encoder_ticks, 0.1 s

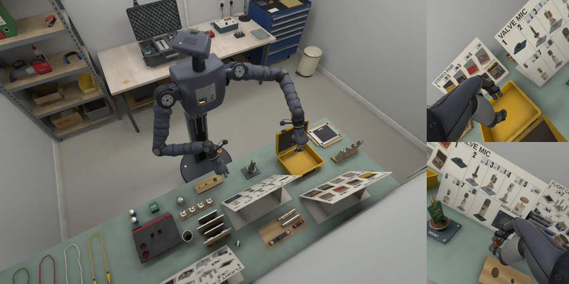R joints 18 27 -49 118 7 -77 61, 451 -54 944, 0 21 -98, 100 0 0, 8, tips 16 39 122, 24 60 125, 4 62 125, -10 42 56, -22 41 51. L joints 31 70 -41 99 63 -49 15, 540 400 1013, 0 0 -100, -98 19 0, 30, tips 15 -24 124, 23 -69 125, 6 -69 125, -10 -40 66, -21 -39 60. Torso joints 840. Base. Camera 972 -372 2153, -51 24 -82, 46 89 -3
2252,2350,1489,3389,2130,1169,2737,8,16,39,122,24,60,125,4,62,125,-10,42,56,-22,41,51,2405,2849,1577,3179,2765,1495,2219,30,15,-24,124,23,-69,125,6,-69,125,-10,-40,66,-21,-39,60,840,0,0,2048

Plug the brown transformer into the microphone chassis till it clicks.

2292,2230,1451,3338,2047,1077,2796,0,19,63,111,21,44,119,5,47,118,-10,43,55,-22,42,51,2404,2849,1578,3179,2766,1496,2218,30,15,-24,124,23,-69,125,6,-69,125,-10,-41,66,-21,-39,60,840,0,0,2048
